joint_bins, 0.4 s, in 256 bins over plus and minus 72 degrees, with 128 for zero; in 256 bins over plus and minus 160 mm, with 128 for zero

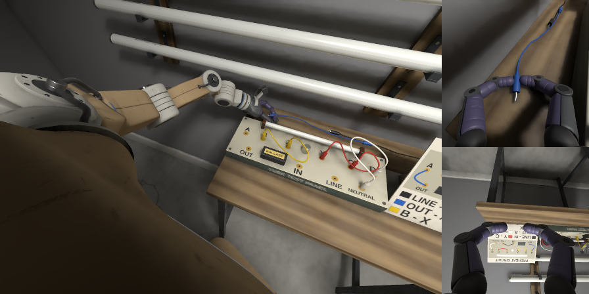R joints -18 64 26 141 -69 -21 5, 343 -349 850, 58 27 -77, -42 91 0, 25, tips 0 -21 130, 0 21 131. L joints 44 34 -29 50 -45 5 118, 614 300 763, 68 -54 -50, -62 -79 0, 7, tips 0 14 130, 0 -9 129. Torso joints 426. Base. Head 46 53. Camera 78 53 1287, 42 44 -80, 72 -69 0

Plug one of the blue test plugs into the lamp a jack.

128 128 128 128 128 128 128 51 128 128 128 128 128 128 107 132 141 159 147 119 128 0 128 123 124 128 134 123 128 128 128 128 128 128
